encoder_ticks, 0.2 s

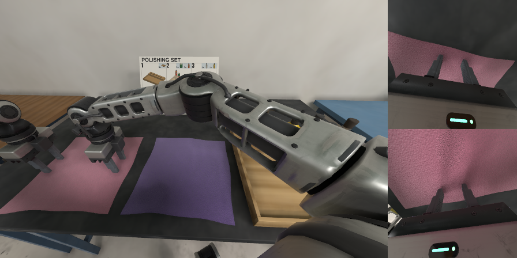R joints 93 -9 -105 57 -78 79 -1, 481 92 18, 0 0 -100, 91 -42 0, 44. L joints 87 36 -93 56 91 -85 -95, 577 304 17, 0 0 -100, 91 -41 0, 44. Torso joints 313. Base. Head -24 39. Camera 118 -35 398, 71 -32 -63, -41 -91 0
3110,1944,852,2693,1157,2943,2040,44,3036,2462,991,2687,3080,1085,970,44,313,0,0,2048,1771,2493

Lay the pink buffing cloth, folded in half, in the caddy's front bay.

3098,1941,847,2684,1152,2936,2036,44,3025,2458,992,2678,3077,1095,965,44,313,0,0,2048,1772,2492
